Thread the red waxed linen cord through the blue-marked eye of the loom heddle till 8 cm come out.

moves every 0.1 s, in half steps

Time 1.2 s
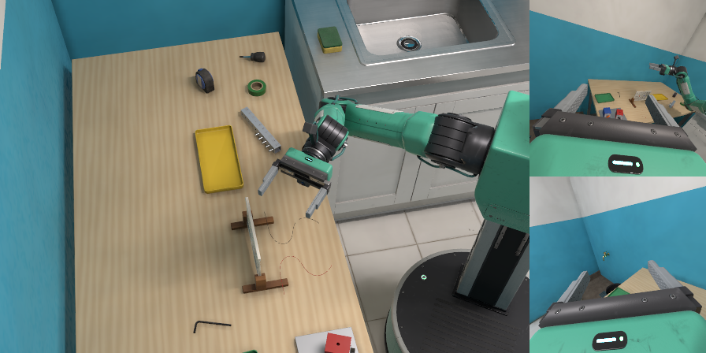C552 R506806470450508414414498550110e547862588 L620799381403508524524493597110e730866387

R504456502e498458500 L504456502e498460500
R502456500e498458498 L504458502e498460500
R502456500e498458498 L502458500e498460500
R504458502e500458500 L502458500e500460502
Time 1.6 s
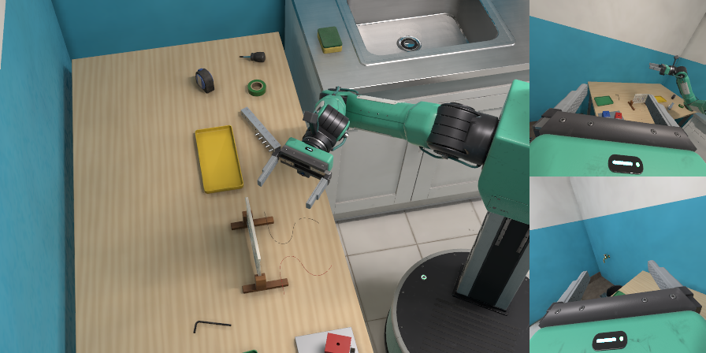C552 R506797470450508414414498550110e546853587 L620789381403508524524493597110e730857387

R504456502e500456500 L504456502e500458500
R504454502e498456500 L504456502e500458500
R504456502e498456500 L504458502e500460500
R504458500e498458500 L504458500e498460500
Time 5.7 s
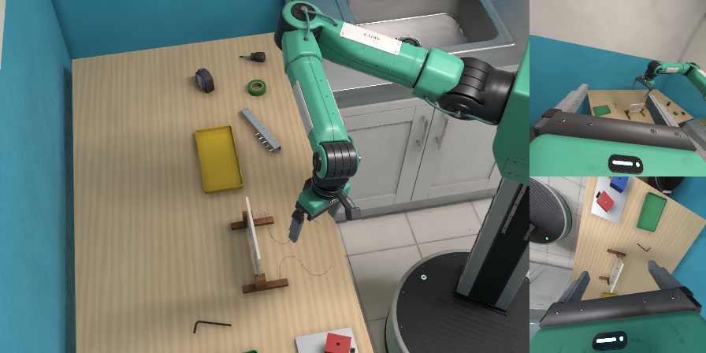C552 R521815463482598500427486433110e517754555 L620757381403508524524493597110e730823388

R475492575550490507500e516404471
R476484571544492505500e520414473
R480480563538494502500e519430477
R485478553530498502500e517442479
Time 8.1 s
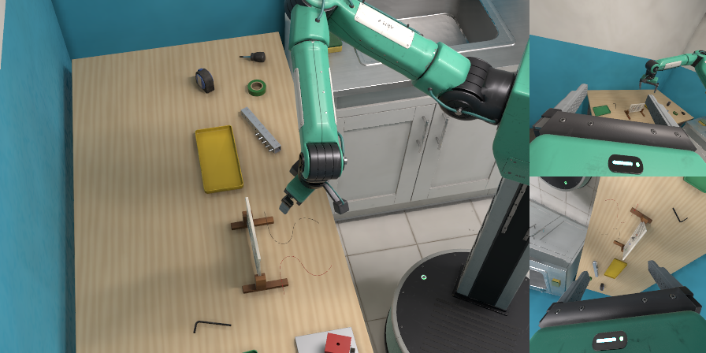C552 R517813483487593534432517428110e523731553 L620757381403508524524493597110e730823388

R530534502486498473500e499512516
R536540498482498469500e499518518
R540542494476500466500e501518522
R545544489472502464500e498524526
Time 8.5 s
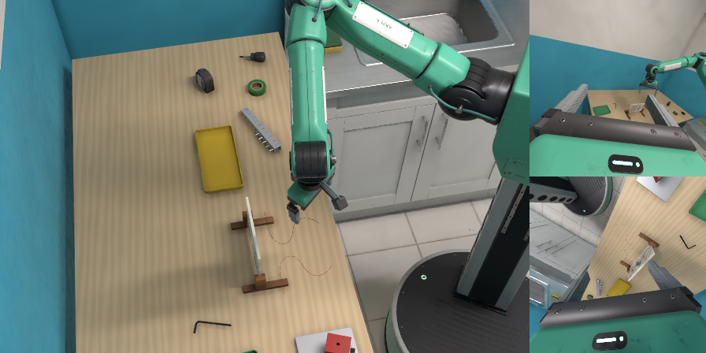C552 R524822482509597521437522425110e524734558 L620757381403508524524493597110e730823388

R547542483468504462500e497532524
R548540475464508462500e498534530
R546536467460510464500e498536530
R543532459456514467500e496544526
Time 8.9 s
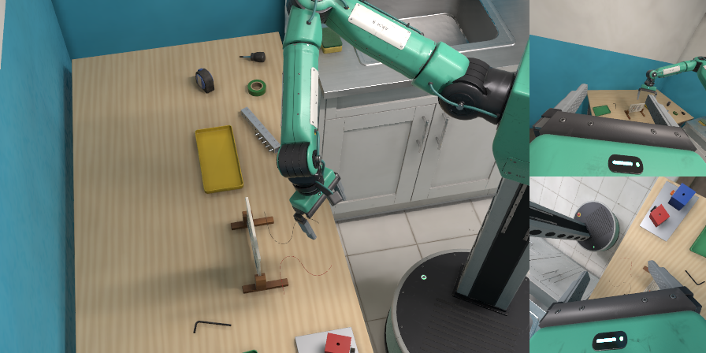C552 R533831477537593494439519423110e524740564 L620757381403508524524493597110e730823388

R535530454454518471500
R525528451453522475500
R515528449455526479500
R503530450459532483500e495552516
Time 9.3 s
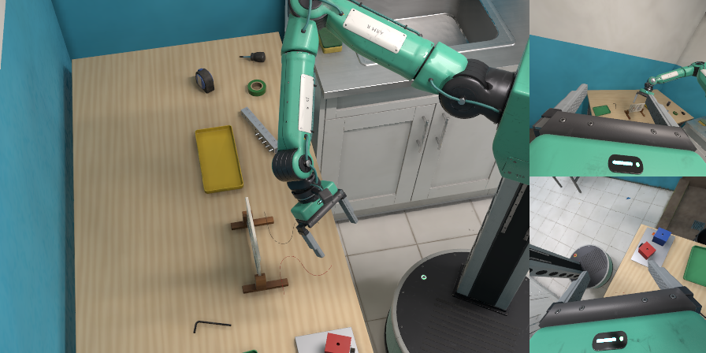C552 R539838466549576458430506429110e523749569 L620757381403508524524493597110e730823388

R493534453465536490500e495554514
R482540459470538494500e494550508
R474548468478540499500e492546500
R469558480486540503500e492546498
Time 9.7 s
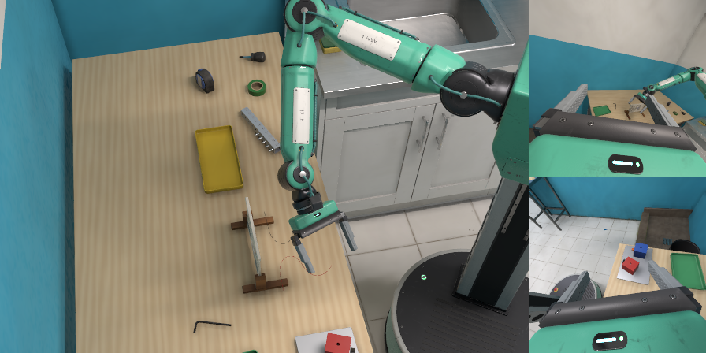C552 R535847456537561430413497451110e522760571 L620757381403508524524493597110e730823387

R468566492494538508500e492544496
R470572502501536510500
R473580514509534511500
R476582527515532513500
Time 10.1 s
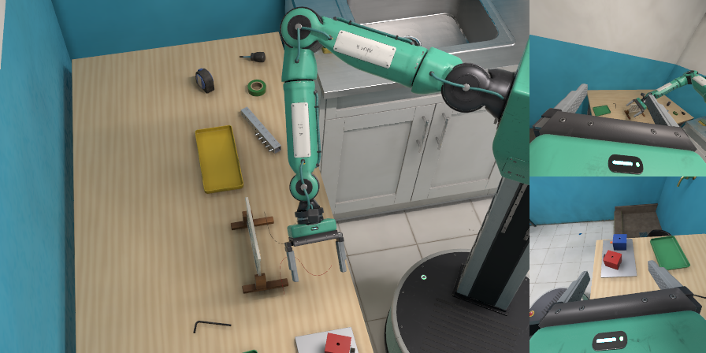C552 R529861455516562423404491473110e520768569 L620757381403508524524493597110e731823388

R480582537521528513500e489528485
R487582543525522512500e491526481
R493580552527518512500e491524479
R497570554527514512500e493520482
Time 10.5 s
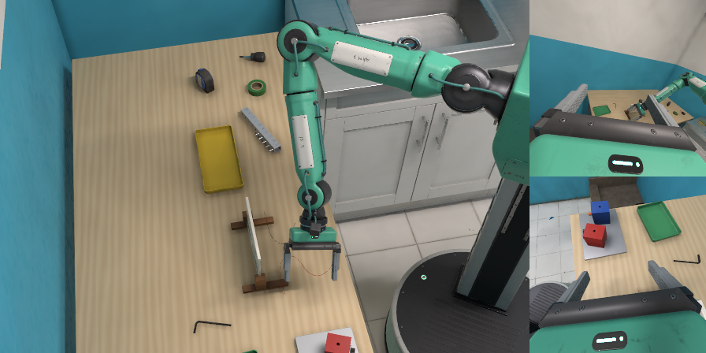C552 R524881464494575435402484491110e519774566 L620757381403508524524493597110e730823387

R499560554529510510500
R503552552527508510500
R505544548526506508500
R503534542522504505500
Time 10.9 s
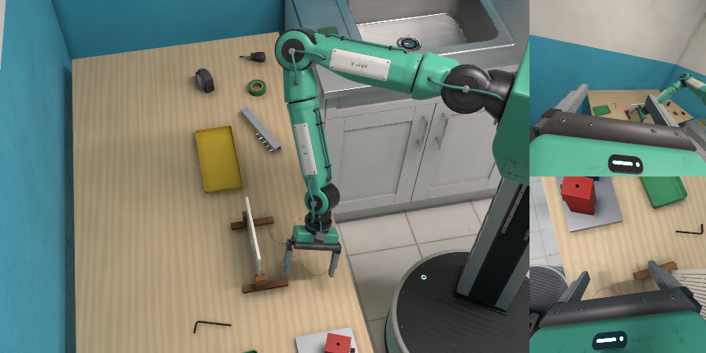C552 R524893475485586452402479493110e518777563 L620757381403508524524493597110e730823387

R504524536518502505500e497508490
R504516526514502503500e496506492
R503510516510502503500e496504494
R502502508e498504496
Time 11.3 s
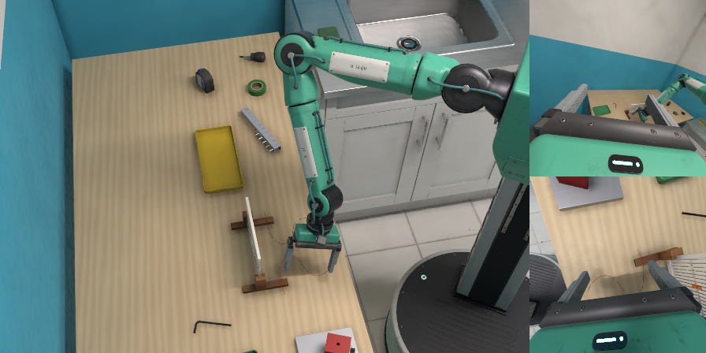C552 R524898481482591461403478492110e517778562 L620757381403508524524493597110e730823388

Re498500498
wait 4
R502498500
hold
R502498500
hold
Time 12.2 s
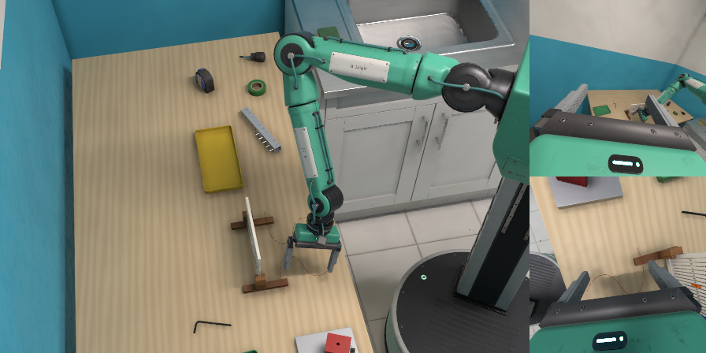C552 R524898481482591462403477492110e517778562 L620757381403508524524493597110e731823388

hold
R483506491500500500460
R463514482500500500460
R451520477500500500460
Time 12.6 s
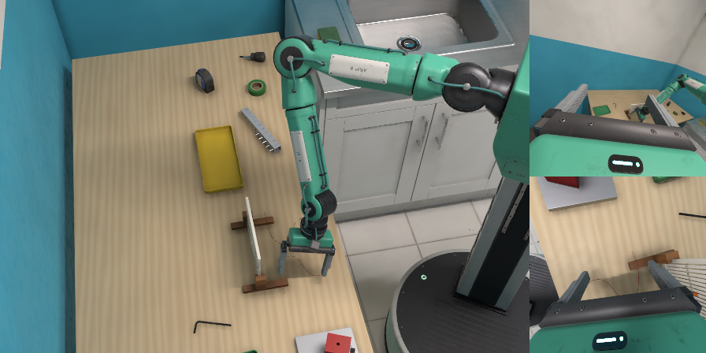C552 R519900479482591462403477492110e517779560 L620757381403508524524493597110e731823388

R445522475
R451520477
R463514482
R483506491500500500460
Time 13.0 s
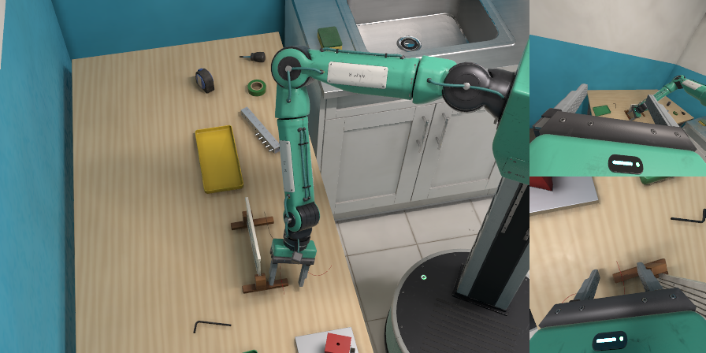C552 R508905474482591462403478492061e516783556 L619757381403508524524493597110e731823388

R496500500500500500460
hold
hold
hold
hold
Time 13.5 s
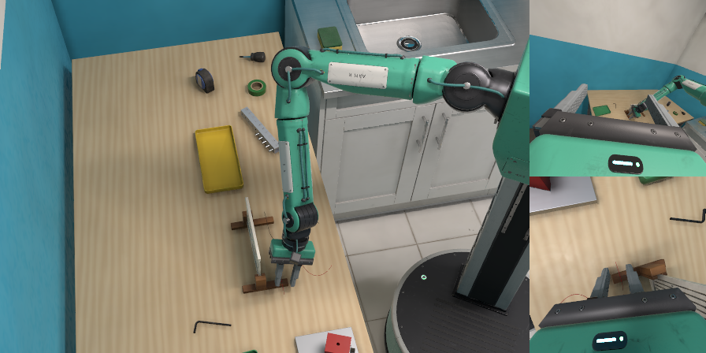C552 R508905474482591462403478492031e515783555 L620757381403508524524493597110e731823388

R500506496500500502483
R498514492
R500518492
R500516496
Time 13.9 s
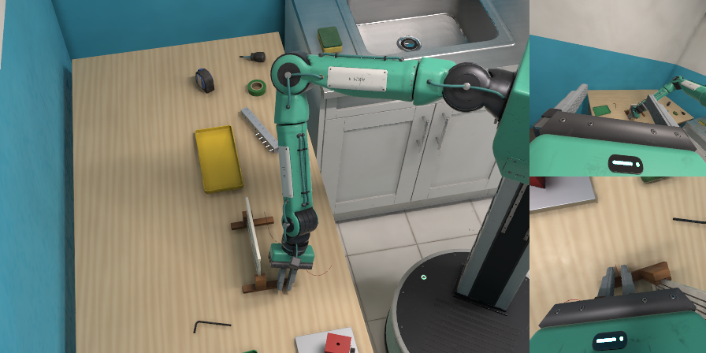C552 R507908472482591462403477492014e515786553 L620757381403508524524493597110e731823388

R500512500
R502508502
R504504502
hold
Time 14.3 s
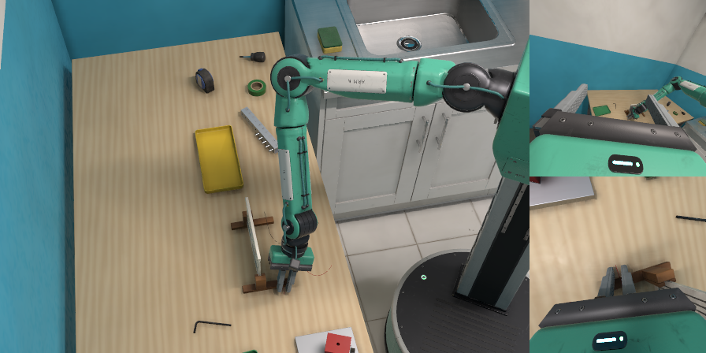C552 R507910473482591462403477492014e515787552 L620757381403508524524493597110e731823388

hold
R502498500500500500486
hold
hold
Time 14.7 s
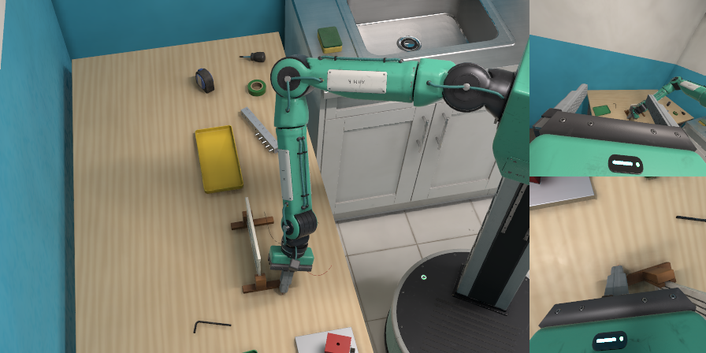C552 R507910472482591462403477492000e515787552 L620757381403508524524493597110e731823388

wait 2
R502496494
R503496486
R505498484
R505498484500500500513
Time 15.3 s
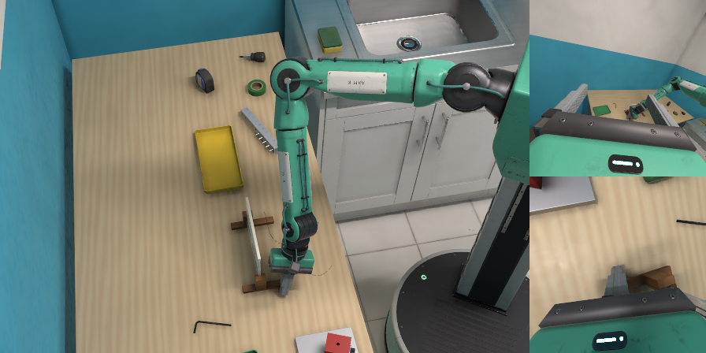C552 R507910470482591462403477492000e515788550 L620757381403508524524493597110e731823388

hold
hold
hold
hold
R502498504
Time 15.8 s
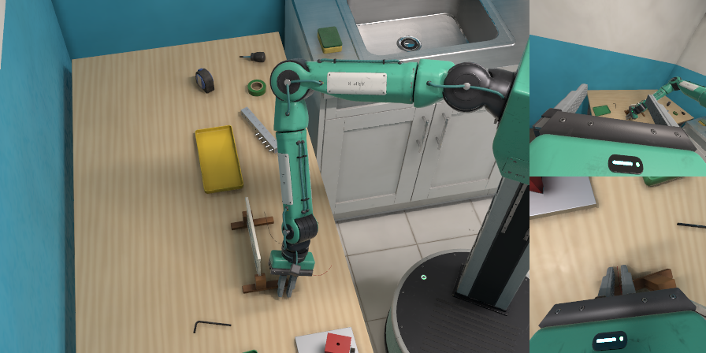C552 R507910469482591462403477492013e515789550 L620757381403508524524493597110e731823388

R502498508
R501498514
R501498516
R501498514
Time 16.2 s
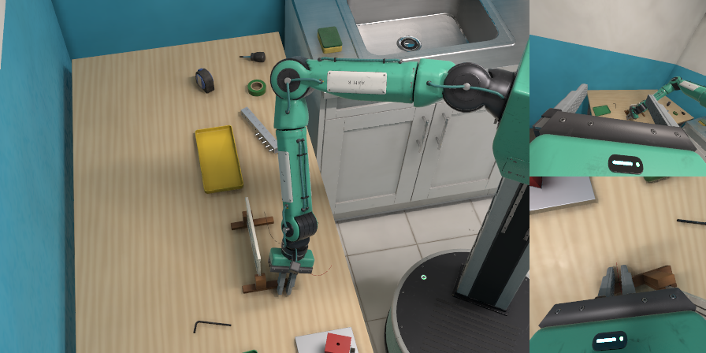C552 R507910471482591462403477492013e515788551 L620757381403508524524493597110e731823388

R501498512
hold
hold
hold
R502498500500500500487
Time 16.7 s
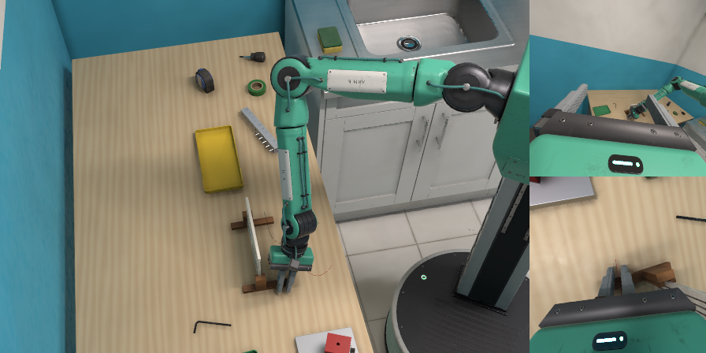C552 R507910473482591462403477492013e515787552 L620757381403508524524493597110e731823388

hold
hold
hold
hold
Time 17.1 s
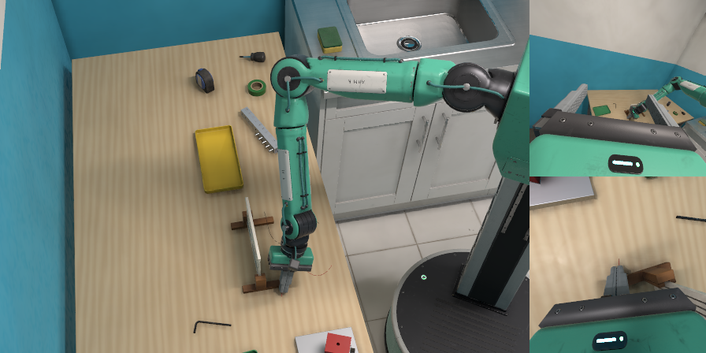C552 R507910472482591462403478492000e515787552 L620757381403508524524493597110e731823388

hold
R506488504496504502500
R508474506494512502500
R508462506492516504500
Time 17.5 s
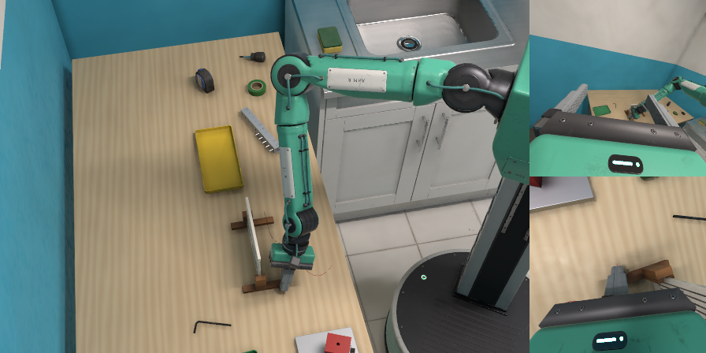C552 R508908473480590461403477496000e515786554 L619757381403508524524493597110e731823388

R508458506490518505500
R507462508490518503500
R505470510490518503500
R503476512490518503500
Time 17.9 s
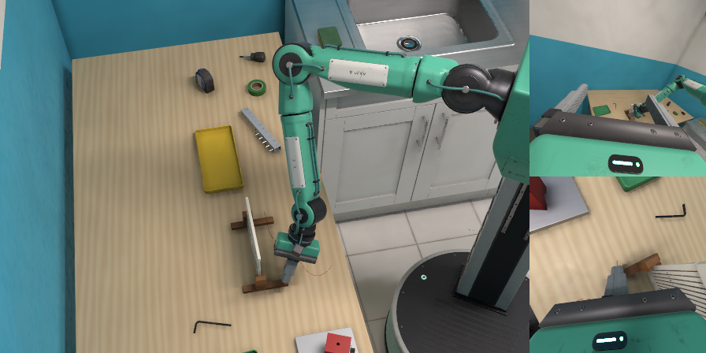C552 R509900475472586457404475511000e516782558 L620757381403507524524493597110e731823388

R501480516490520505500
R497482520488522505500
R497484522486524505500
R494486526486528505500
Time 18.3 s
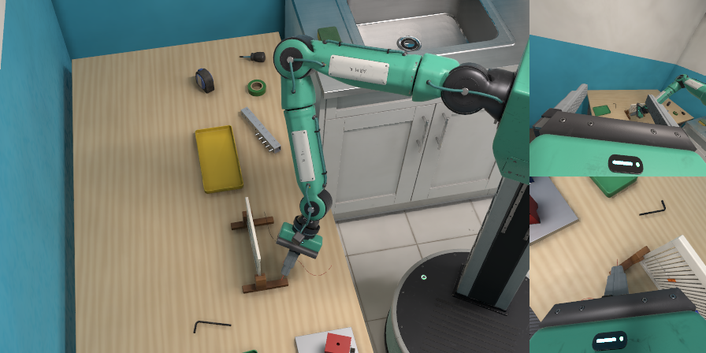C552 R508897479462581455408473529000e517780561 L620757381403508524524493597110e731823388

R492488530484530507500
R490490533484532507500
R490492533482532507500
R490494531484530507500
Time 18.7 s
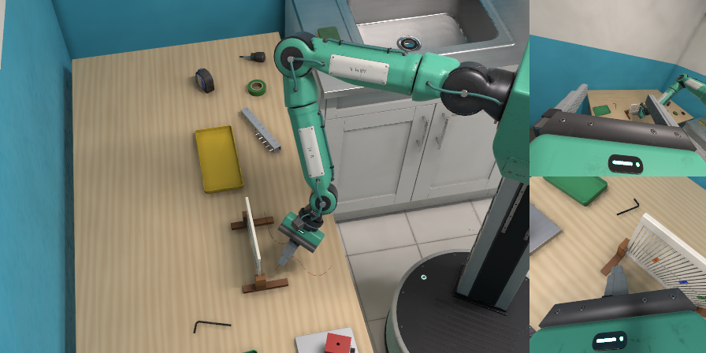C552 R505895485448573456419475553000e517779562 L620757381403508524524493597110e731823388

R492496532486528505500
R492494530486526505500
R492496530488524505500
R492496528488524505500
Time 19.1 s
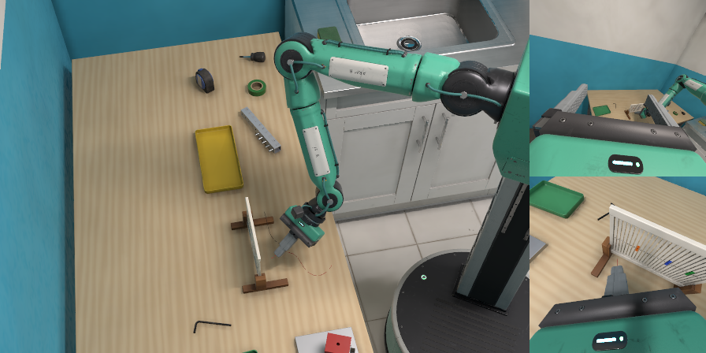C552 R503894492437567460432478570000e517780562 L620757381403508524524493597110e731823388

R490496527488524505500
R492494530488524505500
R492494530486526505500
R492496528486526505500
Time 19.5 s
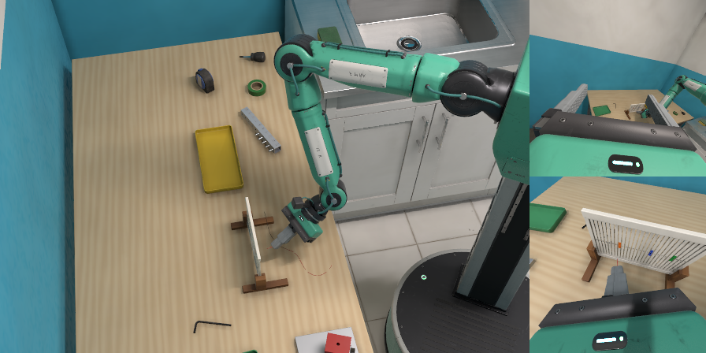C552 R501894498428561466447484584000e517782561 L620757381403508524524493597110e731823388

R492496530488524505500
R494496530488524505500
R494496530488526505500
R492496530488526505500
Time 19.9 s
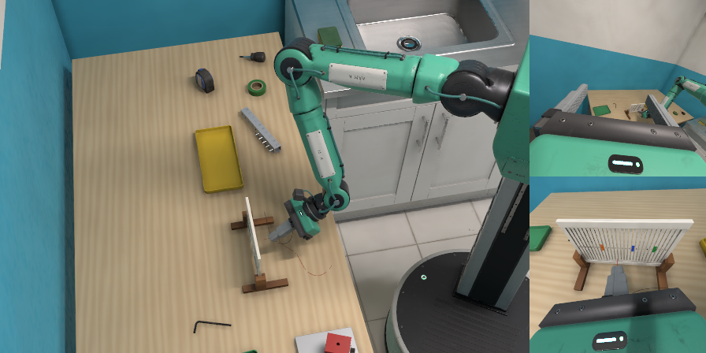C552 R499893504421556475465492593000e517784561 L620757381403508524524493597110e731823388

R492496532488524507500
R494496528488522505500
R497496522490518503500
R499496514494512504500
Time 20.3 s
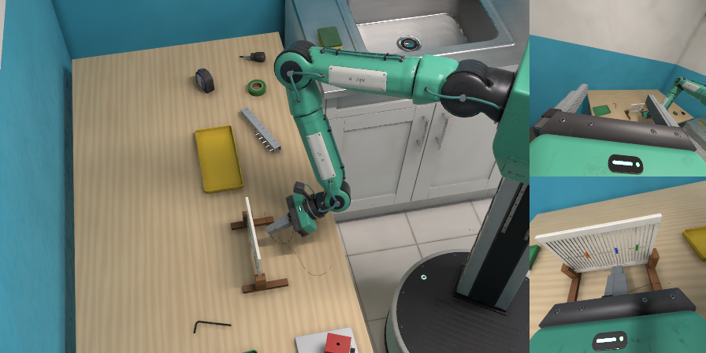C552 R497893509415551484480499598000e517786560 L620757381403508524524493597110e731823388

R502496508498506502500
hold
hold
R502498500
R500498498
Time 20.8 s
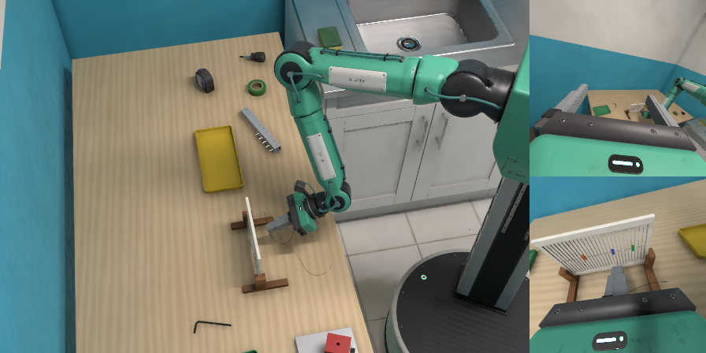C552 R497893510415550485483500599000e517786560 L620757381403508524524493597110e731823388

R496496496
R494492496
R490492493
R490492493
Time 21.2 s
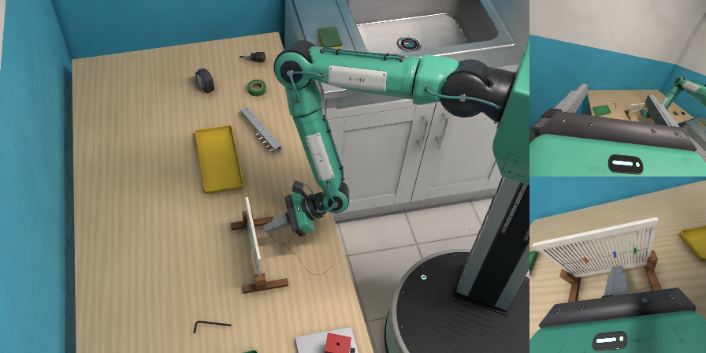C552 R495892509415550485483500599000e517786560 L620757381403508524524493597110e731823388

R492494496
R496494498
hold
hold
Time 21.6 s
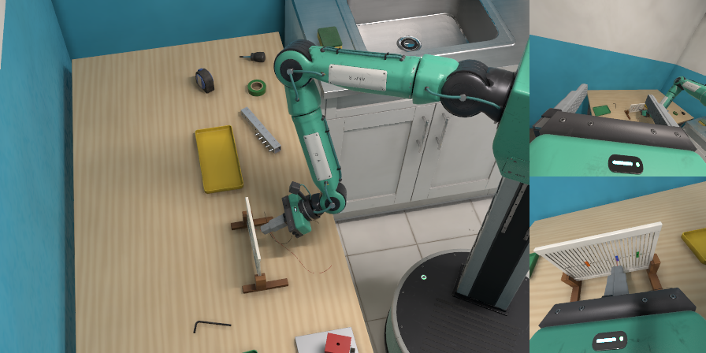C552 R493891508415550485483500599000e517785560 L620757381403508524524493597110e731823388

R504498500
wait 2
R500500500
R498502500
R498502500
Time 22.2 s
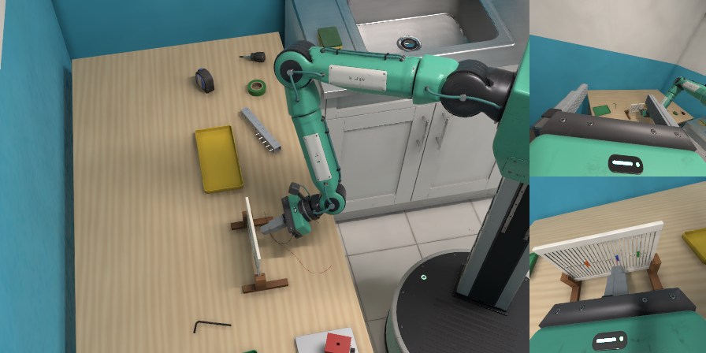C552 R493892508415550485483500599000e517785560 L620757381403508524524493597110e731823388

R498500500
R498500500
R498498500
R498498500
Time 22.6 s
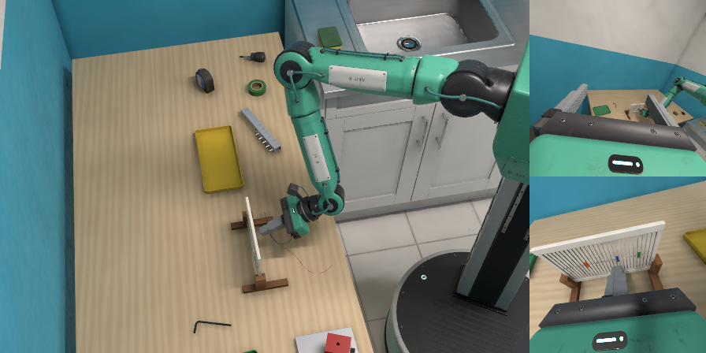C552 R492892508415550485483500599000e517786560 L620757381403508524524493597110e731823388

R496496502
R498496500
R500496500
hold
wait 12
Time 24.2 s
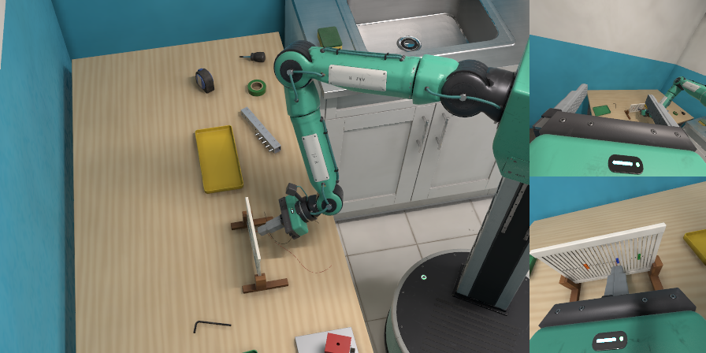C552 R491892508415550485483500599000e517785560 L620757381403508524524493597110e731823388

R506498502
R510498503
R514496503
R514496503
